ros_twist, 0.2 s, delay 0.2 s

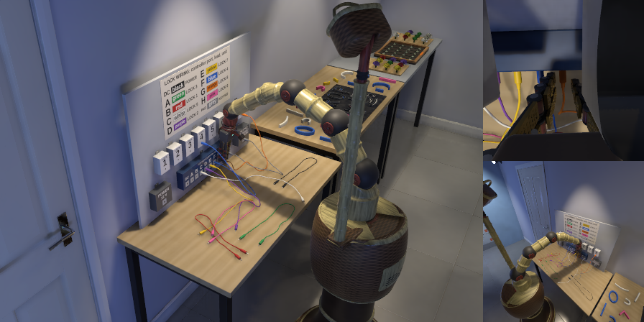R 799 73 118, 14 4 -99, 29 -96 0, 26. Base. Camera -832 1452 1453, 62 -57 -54, -67 -74 1

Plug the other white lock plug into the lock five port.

twist: {linear: {x: -0.254, y: -0.083, z: 0.037}, angular: {x: 0.00, y: 0.01, z: 0.38}}
gripper: {position: 0.026}
cmd_vel: {linear: {x: 0.000, y: 0.000}, angular: {z: 0.00}}
